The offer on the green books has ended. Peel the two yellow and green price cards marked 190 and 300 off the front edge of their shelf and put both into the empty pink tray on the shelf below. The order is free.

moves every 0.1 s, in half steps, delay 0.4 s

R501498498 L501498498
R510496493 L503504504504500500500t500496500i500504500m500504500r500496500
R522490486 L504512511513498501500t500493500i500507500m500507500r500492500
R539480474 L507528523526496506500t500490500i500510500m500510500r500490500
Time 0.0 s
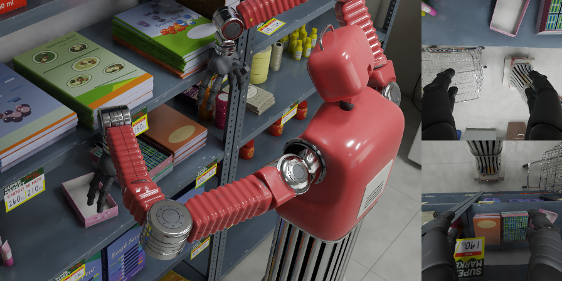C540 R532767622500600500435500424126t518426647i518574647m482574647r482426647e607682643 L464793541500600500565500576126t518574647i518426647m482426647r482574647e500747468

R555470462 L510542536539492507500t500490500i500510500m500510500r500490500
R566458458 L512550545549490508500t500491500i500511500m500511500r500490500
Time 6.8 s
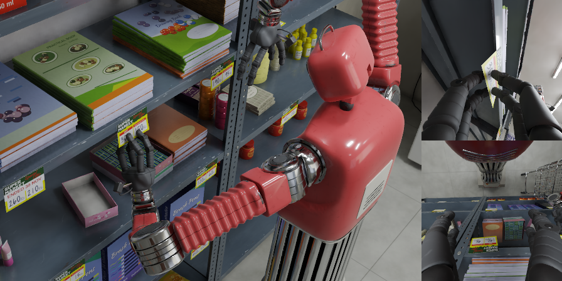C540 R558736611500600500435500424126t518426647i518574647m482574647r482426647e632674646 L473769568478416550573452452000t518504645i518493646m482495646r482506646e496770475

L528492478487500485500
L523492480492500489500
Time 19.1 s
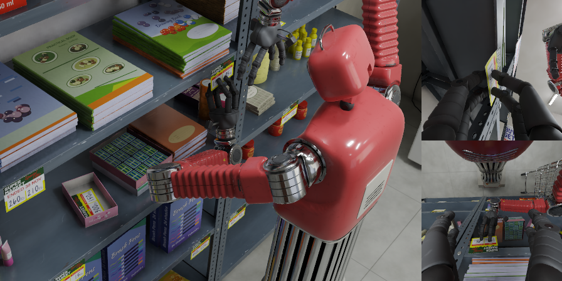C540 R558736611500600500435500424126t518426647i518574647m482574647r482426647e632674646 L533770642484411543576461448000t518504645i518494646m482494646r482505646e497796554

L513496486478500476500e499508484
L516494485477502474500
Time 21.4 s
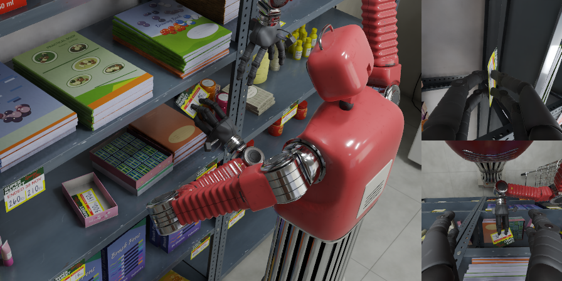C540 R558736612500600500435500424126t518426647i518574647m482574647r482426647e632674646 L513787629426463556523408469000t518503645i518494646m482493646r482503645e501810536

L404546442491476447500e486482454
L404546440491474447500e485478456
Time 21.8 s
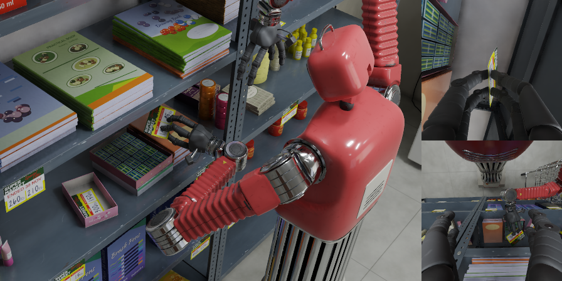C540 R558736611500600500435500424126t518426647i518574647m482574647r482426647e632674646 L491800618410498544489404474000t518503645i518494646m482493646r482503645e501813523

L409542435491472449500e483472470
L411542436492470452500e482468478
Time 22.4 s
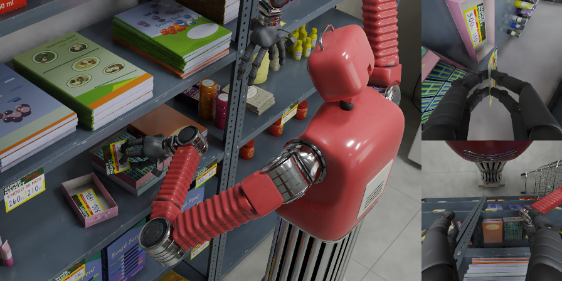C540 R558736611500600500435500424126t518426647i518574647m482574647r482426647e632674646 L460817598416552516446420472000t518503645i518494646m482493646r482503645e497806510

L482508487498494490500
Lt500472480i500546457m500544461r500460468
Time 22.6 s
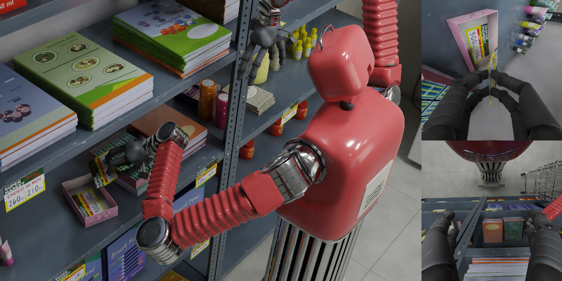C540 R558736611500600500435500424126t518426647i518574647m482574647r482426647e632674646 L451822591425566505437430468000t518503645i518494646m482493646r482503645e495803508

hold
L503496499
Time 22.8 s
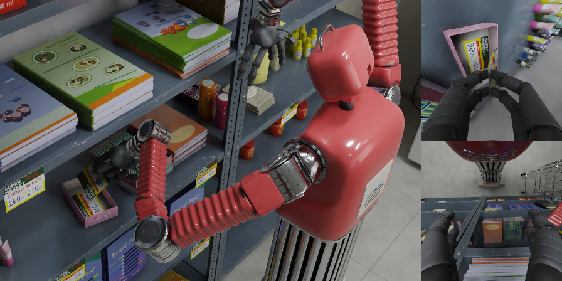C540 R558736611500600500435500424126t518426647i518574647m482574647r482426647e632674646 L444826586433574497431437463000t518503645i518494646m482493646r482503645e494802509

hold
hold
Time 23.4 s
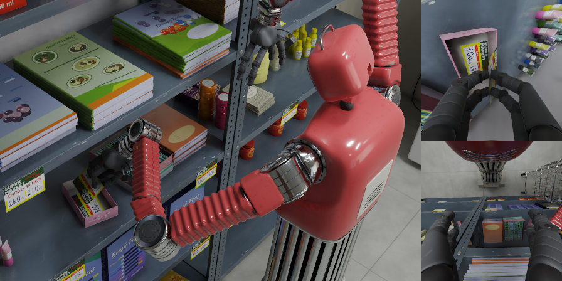C540 R558736611500600500435500424126t518426647i518574647m482574647r482426647e632674646 L442828584437577495430440462000t518503645i518494646m482493646r482503645e494801509

L486534496508500484500
L485532495509500486500i500546456r500460469
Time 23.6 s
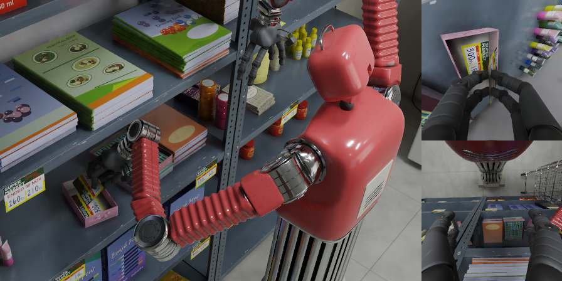C540 R558736611500600500435500424126t518426647i518574647m482574647r482426647e632674646 L442829584439579495428442461000t518503645i518494646m482493646r482503645e494801509

L488526497507500490500
L493518497505500494500t500478486i500539470m500536473r500468479
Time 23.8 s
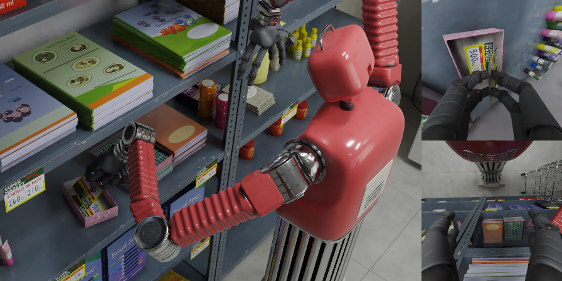C540 R558736611500600500435500424126t518426647i518574647m482574647r482426647e632674646 L441833584443582497426447459000t518503645i518494646m482493646r482503645e495802509

L496506498t500492496i500515492m500514493r500488494
Lt500501500i500500501m500500501r500499500
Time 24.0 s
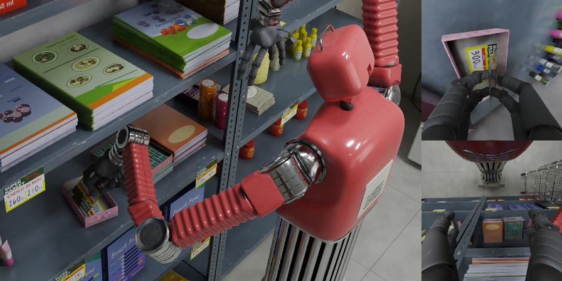C540 R558736611500600500435500424126t518426647i518574647m482574647r482426647e632674646 L439837584448586499423453458000t518503645i518494646m482494646r482503645e495802508

Li500499500m500499500r500500499
Lr500500499
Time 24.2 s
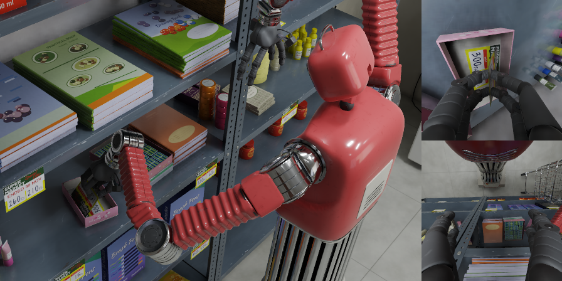C540 R558736611500600500435500424126t518426647i518574647m482574647r482426647e632674646 L438839584451587501421457457000t518503645i518494646m482494646r482503645e496803507

Lt500500499i500500499m500500499r500500499
Lt500502499i500498499m500499499r500502500
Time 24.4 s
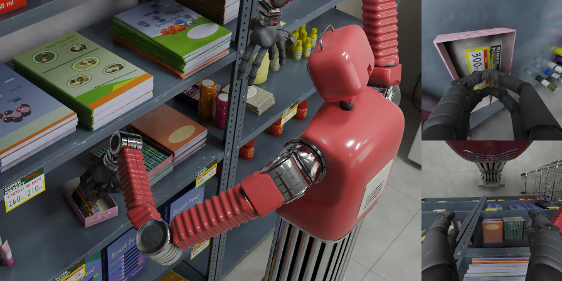C540 R558736611500600500435500424126t518426647i518574647m482574647r482426647e632674646 L438840583452588502421457456000t518505645i518494646m482493646r482504645e496803507

Lt500508500i500493499m500494499r500508500
Lt500511501i500491499m500492499r500512501
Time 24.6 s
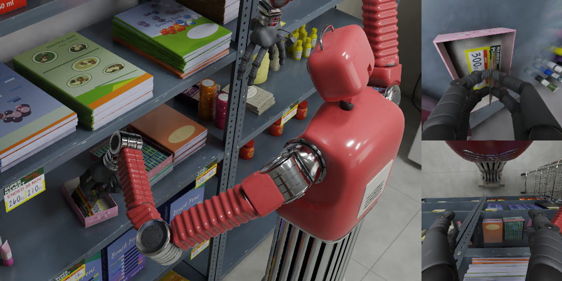C540 R558736611500600500435500424126t518426647i518574647m482574647r482426647e632674646 L438840583452587502421457456000t518506646i518492647m482491647r482505645e496803507

Lt500508501i500494500m500494500r500509501
Lt500503501
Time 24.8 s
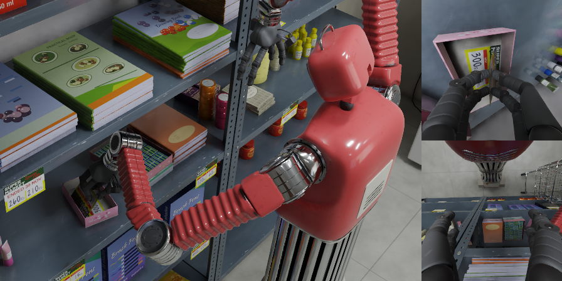C540 R558736611500600500435500424126t518426647i518574647m482574647r482426647e632674646 L438840583452587502421457456000t518506645i518491647m482490647r482505645e496803507

hold
hold
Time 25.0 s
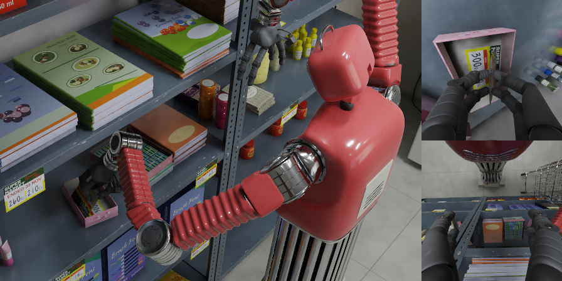C540 R558736611500600500435500424126t518426647i518574647m482574647r482426647e632674646 L438840583452587502421457456007t518511645i518488646m482488646r482509645e496803507

hold
L509486500498500504500t500503500i500498500m500498500r500503500
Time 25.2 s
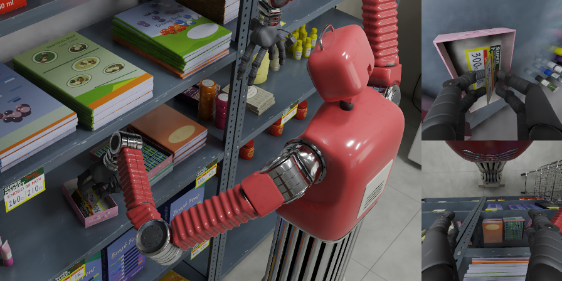C540 R558736611500600500435500424126t518426647i518574647m482574647r482426647e632674646 L438840583452587502421457456017t518516646i518484646m482484646r482515646e496803507

L516472499496502509500t500506500i500494500m500494500r500506500
L528452493494502517500t500506500r500506500
L534436483494502526500t500501500i500498500m500498500r500502500
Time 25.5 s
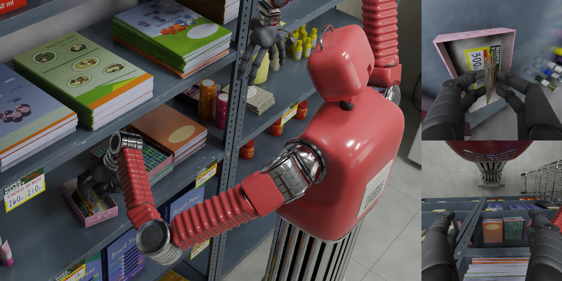C540 R558736611500600500435500424126t518426647i518574647m482574647r482426647e632674646 L438840583452587502421457456017t518516646i518484646m482483646r482516646e496803507

L533428462501504531500t500503500i500497500m500497500r500503500
L531424439509506533500
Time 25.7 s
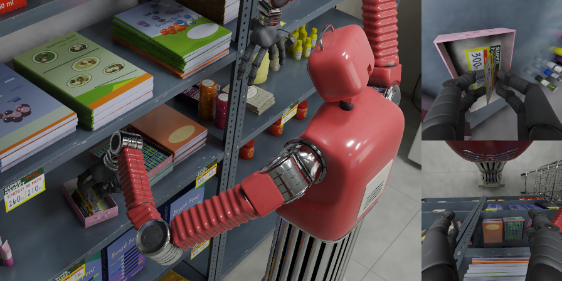C540 R558736611500600500435500424126t518426647i518574647m482574647r482426647e632674646 L438840583451587502421457457017t518517646i518483646m482483646r482516646e496803507

L528424416514506526500t500506500i500494500m500494500r500506500
L531426402516506514500t500502500i500498500m500498500r500502500
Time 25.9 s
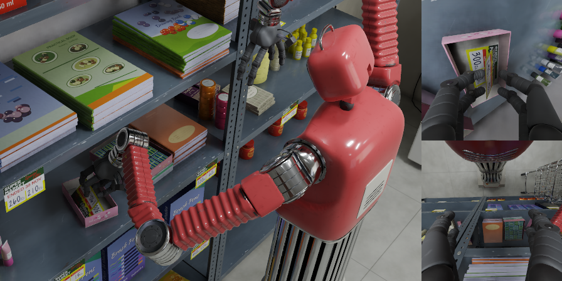C540 R558736611500600500435500424126t518426647i518574647m482574647r482426647e632674646 L441835583446584500423451458026t518521646i518479646m482479646r482520646e495802506

L535440397509502495500t500504500i500496500m500496500r500505500
L538454401500498480500t500506500i500494500m500494500r500507500
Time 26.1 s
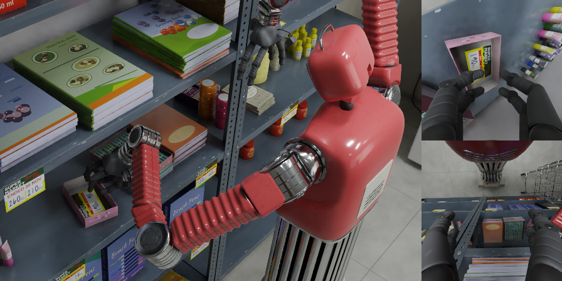C540 R558736612500600500435500424126t518426647i518574647m482574647r482426647e632674646 L444827580436577501429442459027t518521646i518479646m482478646r482521646e496800500

L538470410496496471500t500509500i500490500m500490500r500510500
L535482419493496468500t500511500i500489500m500489500r500511500
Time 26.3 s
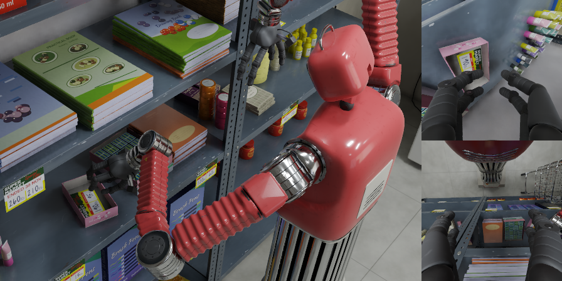C540 R558736611500600500435500424126t518426647i518574647m482574647r482426647e632674646 L447819572429570506435437458032t518524646i518476646m482476646r482524646e497795488

L536490424492496470500t500511500i500488500m500488500r500511500
L531492435494496475500t500511500i500488500m500488500r500512500e538374467
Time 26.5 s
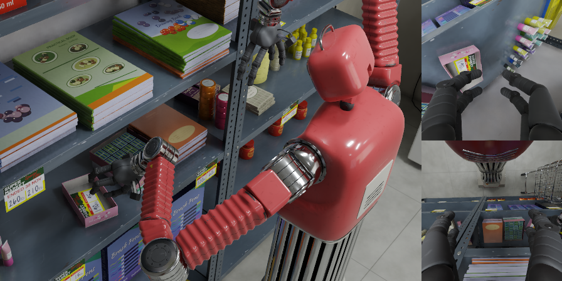C540 R558736611500600500435500424126t518426647i518574647m482574647r482426647e632674646 L451813561429569510434439456036t518526646i518474646m482474646r482526646e500784474

L523496451496496480500t500511500i500488500m500488500r500512500e533418478
L511498472499496488500t500511500i500488500m500488500r500512500e518462489
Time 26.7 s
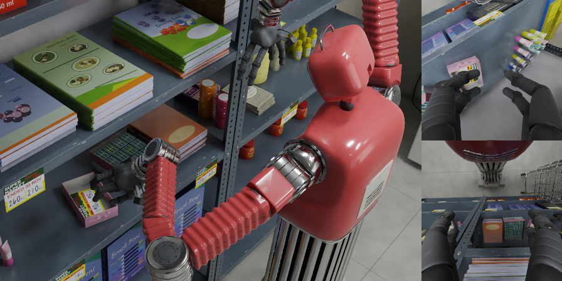C540 R558736611500600500435500424126t518426647i518574647m482574647r482426647e632674646 L455809551436576508429445456046t518531646i518470646m482470646r482531646e503770465

L503500488498498495500t500511500i500488500m500488500r500512500e505484498
Lt500511500i500488500m500488500r500512500
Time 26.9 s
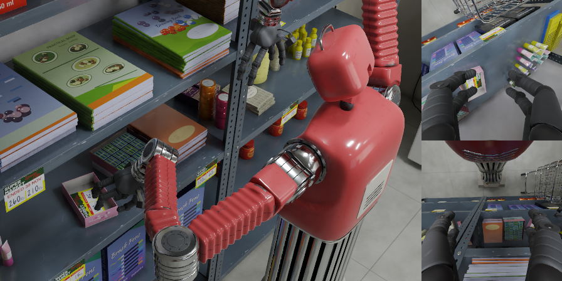C540 R558736611500600500435500424126t518426647i518574647m482574647r482426647e632674646 L459809543444583505424451457060t518538646i518463646m482463646r482537646e507754459

Lt500511500i500488500m500489500r500511500
Lt500511500i500489500m500489500r500511500
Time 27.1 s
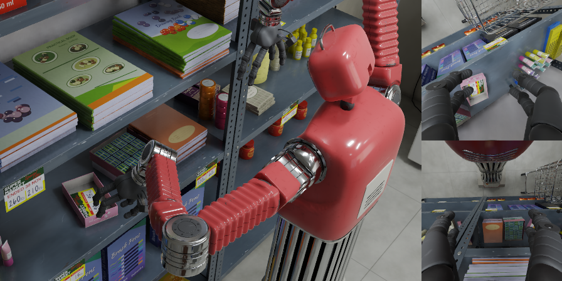C540 R558736611500600500435500424126t518426647i518574647m482574647r482426647e632674646 L462808537450587504421456457074t518545647i518456646m482455646r482545646e511744457

Lt500511500i500489500m500489500r500511500
Lt500510500i500489500m500488500r500511500
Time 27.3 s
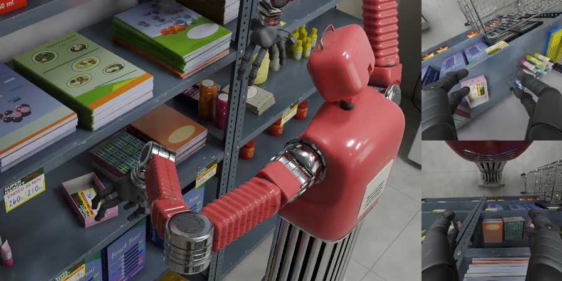C540 R558736611500600500435500424126t518426647i518574647m482574647r482426647e632674646 L462809536452588503421458456088t518552647i518448647m482448647r482552646e512742456

Lt500507500r500508500
Lt500504500
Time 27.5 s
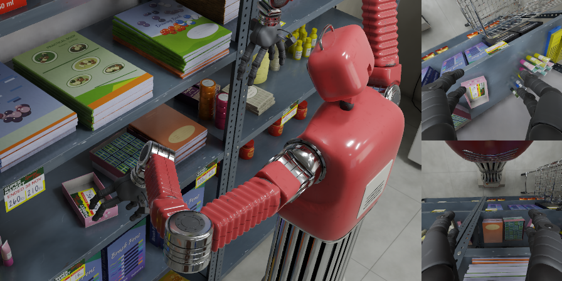C540 R558736611500600500435500424126t518426647i518574647m482574647r482426647e632674646 L462809536452588502421458456102t518559647i518441647m482441647r482559647e512742457

Li500499500
hold
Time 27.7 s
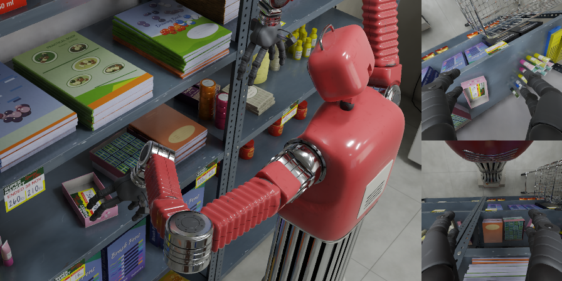C540 R558736611500600500435500424126t518426647i518574647m482574647r482426647e632674646 L462809536452588502421458456117t518567647i518434647m482434647r482566647e512742457

hold
hold
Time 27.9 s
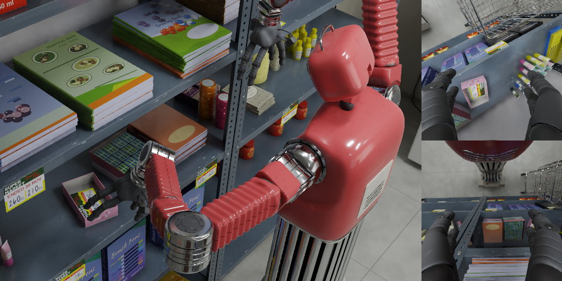C540 R558736611500600500435500424126t518426647i518574647m482574647r482426647e632674646 L462809536452588502421458456126t518572647i518427647m482426647r482573646e511742457

hold
hold
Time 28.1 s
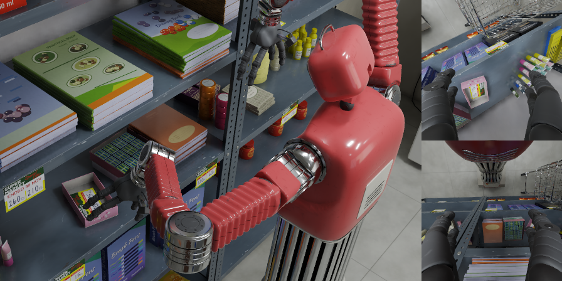C540 R558736611500600500435500424126t518426647i518574647m482574647r482426647e632674646 L462809536452588502421458456126t518574647i518426647m482426647r482574646e511742457

hold
hold
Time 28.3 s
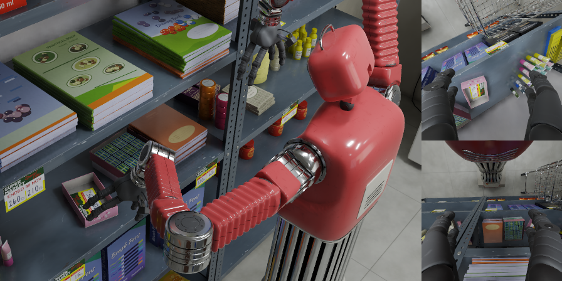C540 R558736611500600500435500424126t518426647i518574647m482574647r482426647e632674646 L462809536452588502421458456126t518574647i518426647m482426647r482574647e511742457

hold
hold
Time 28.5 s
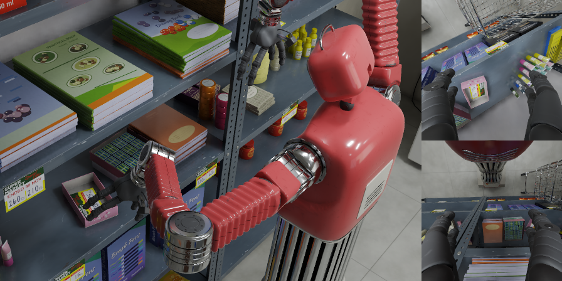C540 R558736611500600500435500424126t518426647i518574647m482574647r482426647e632674646 L462809536452588502421458456126t518574647i518426647m482426647r482574647e511742457

hold
hold
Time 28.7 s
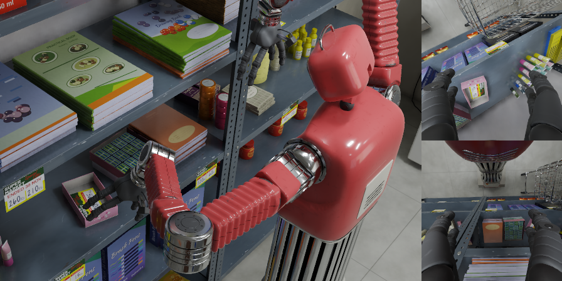C540 R558736611500600500435500424126t518426647i518574647m482574647r482426647e632674646 L462809536452588502421458456126t518574647i518426647m482426647r482574647e511742457

done
